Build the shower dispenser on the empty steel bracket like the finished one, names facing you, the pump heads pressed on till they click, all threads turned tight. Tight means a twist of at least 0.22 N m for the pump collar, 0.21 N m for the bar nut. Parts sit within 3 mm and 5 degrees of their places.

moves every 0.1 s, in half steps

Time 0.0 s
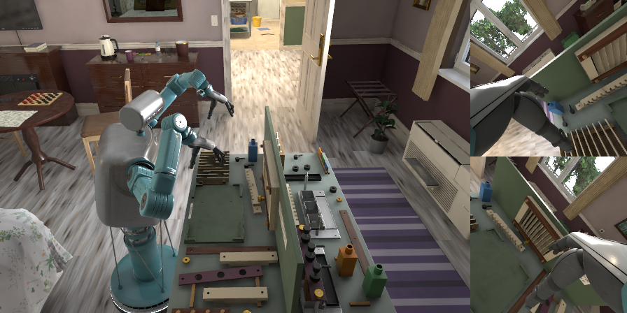C532 R467674513500600500597500526096t515488623i521606624m504606625e432672451 L477673620500600500403500474096t515512623i521394624m504394625e416651671

hold
R500496500 L500496500
R498488499e507494502 L498488501e508500498
R496476499e507486504 L498476499e510496497
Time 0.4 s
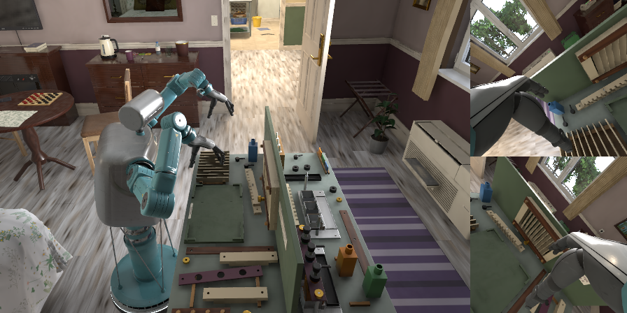C532 R467672512500600500596500526096t515488623i521606624m504606625e433671451 L476671620500600500404500474096t515512623i521394624m504394625e417651671

R498468499e506474505 L498464499e507488494
R498458501e508468506 L498456499e506482492
R498448501499500498500e509460508 L498448501e503474489
R500452500e504462505 L500454500e500472492
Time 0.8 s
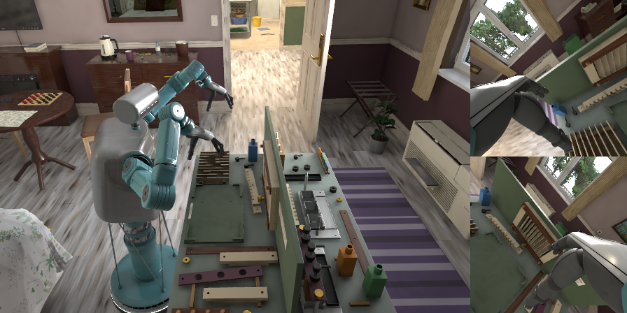C532 R467663512501600500597499526096t515488623i521606624m504606625e434664452 L476661620500600500403500474096t515512623i521394624m504394625e418647669

R500460500e499464502 L499462498e498472492
R500466500e499466502 L500464500501500498500e498472494
R500460500e501464504 L500460500e498470494
R500454500e499460502 L500456500e498466492
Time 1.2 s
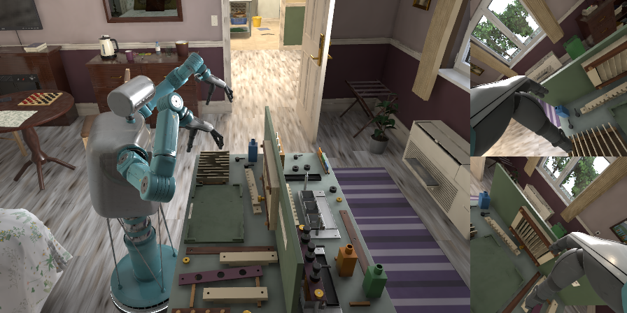C532 R467654512501600500597499526096t515488623i521606624m504606625e435656453 L476653619501600501403501474096t515512623i521394624m504394625e417641668

R500454500e499458502 L500456500e497466490
R500460500e499462502 L500460500e498468492
R502460501e499462502 L502460499e498466492
R502458499e499460502 L502458499e498464492
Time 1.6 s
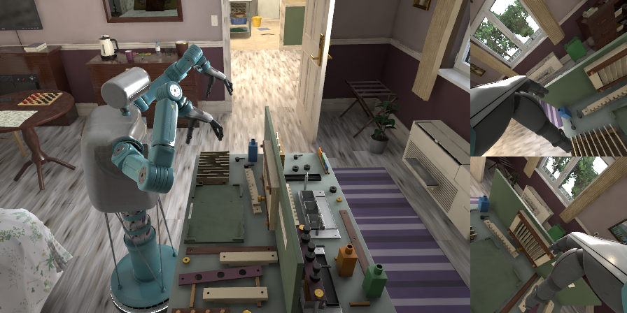C532 R467645512501600500596499526096t515488623i521606624m504606625e434648454 L476644619501600501403501474096t515512623i521394624m504394625e417634666

R500456500e499460502 L500456500e498464492
R500454500e499458504 L500454500e498464492
R500456500e501460504 L501456502e498466492
R502458501e502462506 L502458501e500466492
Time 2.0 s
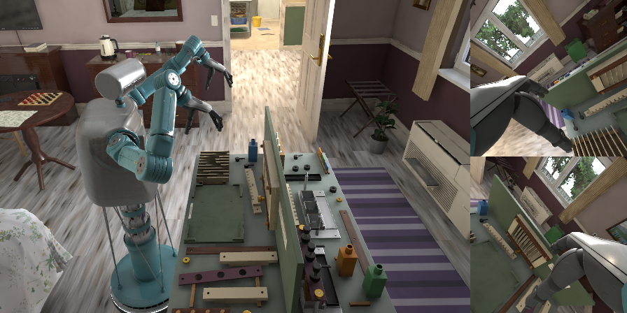C532 R467635512501600500597499526096t515488623i521606624m504606625e434639455 L476634620501600501404501474096t515512623i521394624m504394625e416626664

R502460501e501462504 L502462499e500468492
R500460500501500502500e501462504 L500460500e500468492
R500460500e504464505 L501460502498500501500e502470491
R502462501e504466505 L502462499e502470491
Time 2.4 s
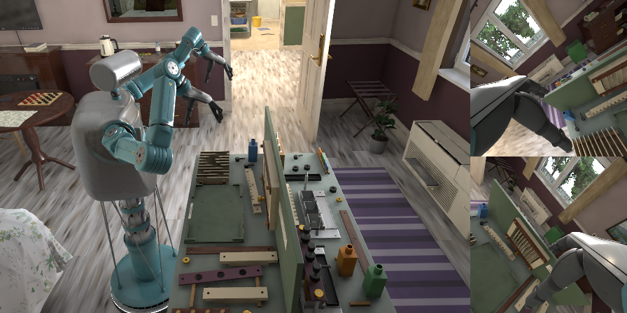C532 R467627513500600500597500526096t515488623i521606624m504606625e435631456 L476625620501600500403500474096t515512623i521394624m504394625e416619662

R502466501e504470505 L502468499501500502500e504474491
R502472499e502474501 L502474499e504480493
R500482500e500484500 L502484501e507492496
R500494500 Le507504496
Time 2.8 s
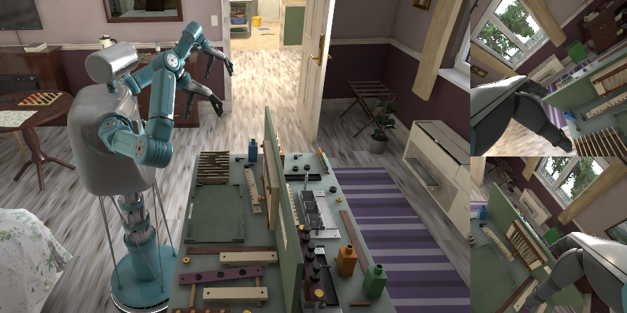C532 R467622513500600500597500526096t515488623i521606624m504606625e435625456 L476621620500600500403500474096t515512623i521394624m504394625e417615661

hold
hold
hold
hold
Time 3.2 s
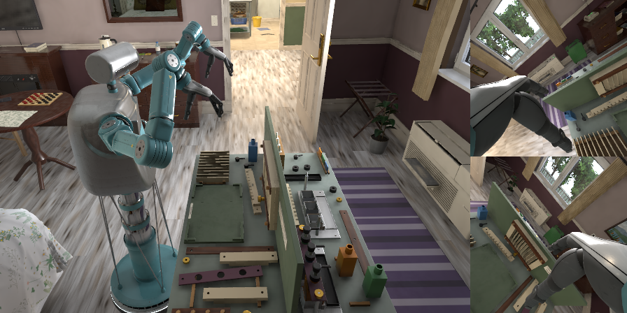C532 R467622513500600500597500526096t515488623i521606624m504606625e435625456 L477621620500600500403500474096t515512623i521394624m504394625e418616661

R506522500501494498500t500503501i500497501m500497500e482510482 Lt500497501i500503501m500503500
R515550502503486495500t500508501i500492501m500491500e465526464 Lt500492501i500508501m500509500
R523580500504476493500t500512501i500489501m500488500e449544452 Lt500489501i500511501m500512500
R529598500505470488500t500511500i500488500m500488500 Lt500489500i500512500m500512500
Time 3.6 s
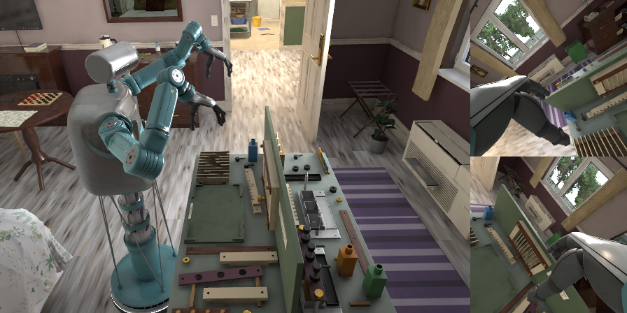C532 R471635513504600502592495538084t515498625i521596626m504597625e429631450 L477621620500600500403500474084t515503625i521404626m504403625e418616661

R532608501507468488500t500504501i500498500m500499500 Lt500489500i500511500m500512500
R532612503507468488500t500519501i500488501m500494500 Lt500488500i500511500m500512500
R534612501507468488500t500504500i500497500m500496500 Lt500487500i500512500m500512500
R534608501507468490500t500514500i500491500m500494500 Lt500488500i500511500m500512500
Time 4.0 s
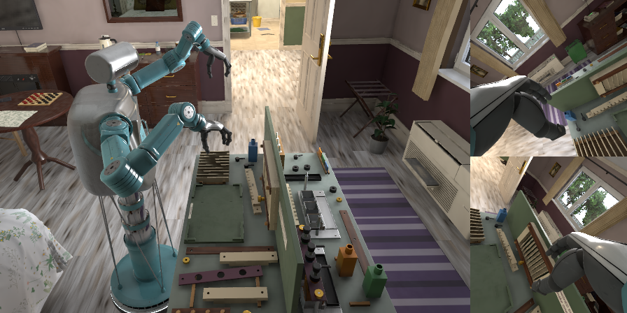C532 R479658514511599508580486558064t515509625i521587626m504590625e414638441 L476621620500600500403500474056t515489624i521418626m504418625e418616661

R527594501508472491500t500493499i500504499m500499500 Lt500489500i500512500m500512500
R523574500506478492500t500495499i500502499m500499500 Lt500490500i500512500m500512500
R516548499505486494500 Lt500491500i500513500m500512500
R508528500503492497500i500501500 Lt500491500i500506500m500505500
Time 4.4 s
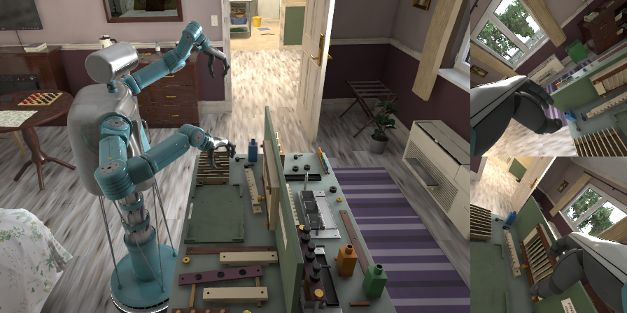C532 R483672514514598514570480568069t515505624i521589625m504589625e409639439 L477621620500600500403500474030t515477624i521433626m504432625e418616661

R504516499501496498500 Lt500491500i500506500m500505500
R502508499 Lt500496499i500505499m500502499
Lt501484495i500515496m500509498
Lt500498500i500501500m500502500
